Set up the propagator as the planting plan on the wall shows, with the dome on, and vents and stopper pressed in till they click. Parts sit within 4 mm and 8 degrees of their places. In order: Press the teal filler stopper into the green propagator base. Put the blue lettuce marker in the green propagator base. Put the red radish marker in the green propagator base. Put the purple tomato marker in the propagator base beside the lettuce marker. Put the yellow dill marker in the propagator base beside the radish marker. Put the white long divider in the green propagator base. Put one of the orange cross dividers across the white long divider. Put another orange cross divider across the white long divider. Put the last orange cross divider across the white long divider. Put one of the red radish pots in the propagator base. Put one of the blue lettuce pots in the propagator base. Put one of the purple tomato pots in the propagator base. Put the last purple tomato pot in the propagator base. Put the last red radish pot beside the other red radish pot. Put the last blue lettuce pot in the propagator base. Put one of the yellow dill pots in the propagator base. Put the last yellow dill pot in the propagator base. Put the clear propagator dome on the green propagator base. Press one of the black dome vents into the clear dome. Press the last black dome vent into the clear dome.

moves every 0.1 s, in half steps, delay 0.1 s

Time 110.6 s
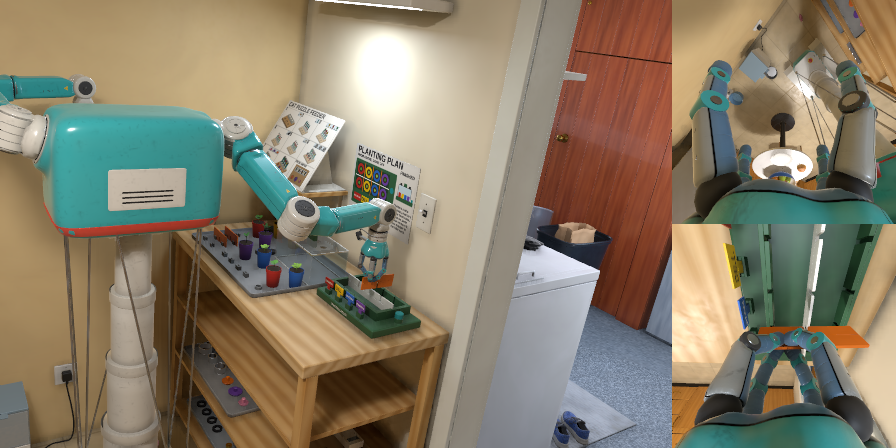C519 R547685676499600500598501480002t500492622i508500622m500508622r492500622e488630634 L311627721500600500585500552126t500573623i573500623m500427623r427500623e261577670

R512512491498500499500t501519487m502471476
Rt501519487m502471476
R500498500t501519487m502471476
Rt501519487m503471476
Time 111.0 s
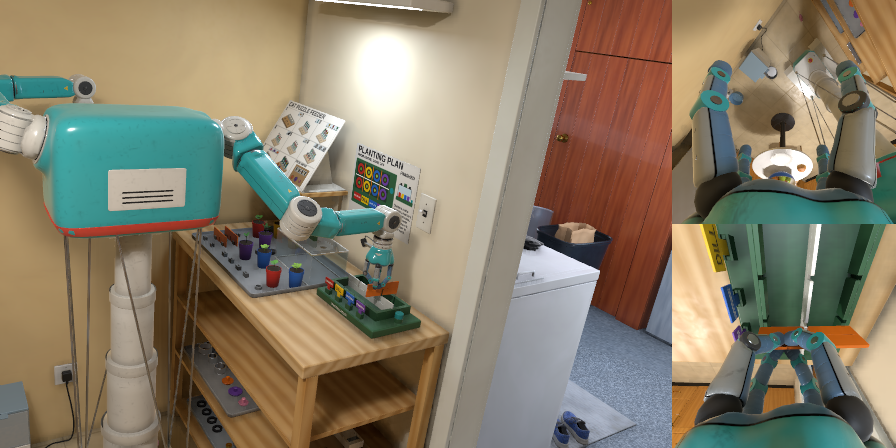C519 R552689673499600500598501479002t500493622i508500622m500508622r492500622e489630636 L311627721500600499585500552126t500573623i573500623m500427623r427500623e261577670

R500500500501500496500t501519487m503471476
R498502500504500491500t501519487m503471476
R496504499504500493500t501519487m503471476
R498506500503500495500t501519487m503471476
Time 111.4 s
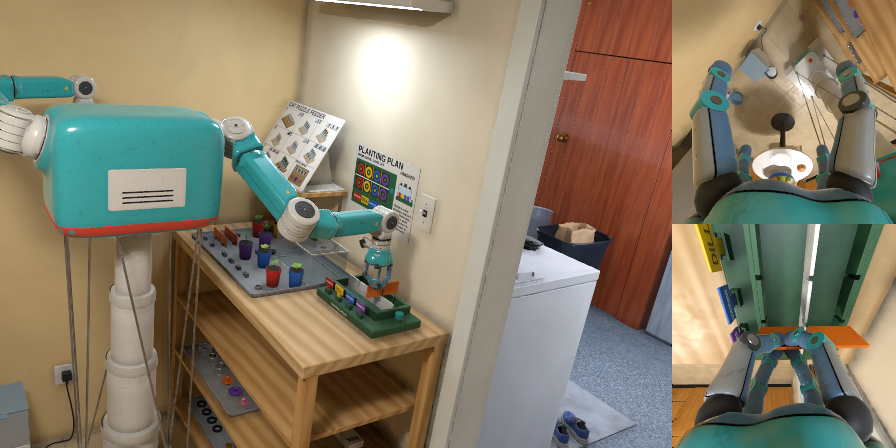C519 R552690673503600501598497479002t500493622i508500622m500508622r492500622e488631635 L311627721500600499585500552126t500573623i573500623m500427623r427500623e261577670

R500510500t501519487m503471476
R500510500t501519487m503471476
R500510500t501519487m503471476
R500510500t501519487m503471476
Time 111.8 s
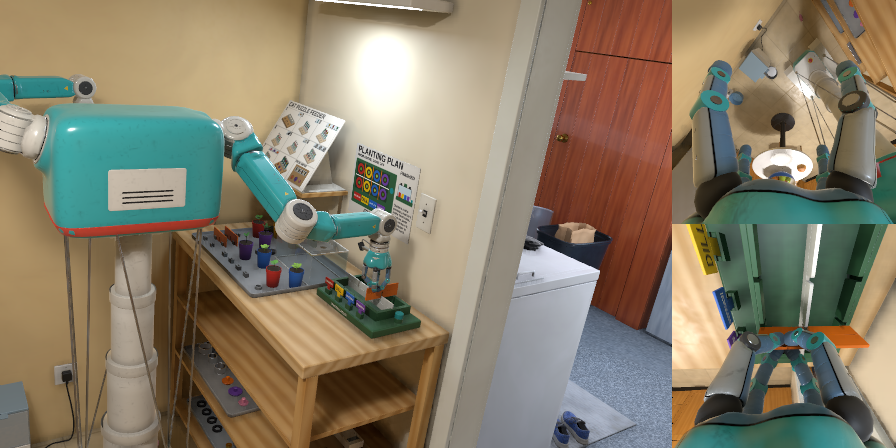C519 R551692673504600502598496479002t500493622i508500622m500508622r492500622e486632635 L311627721500600499585500552126t500573623i573500623m500427623r427500623e261577670

R500508500t501519487m503470476
R500508500t501519487m503470476
R500508500t501519487m503470476
R500506500t501519487m503470476r528500478
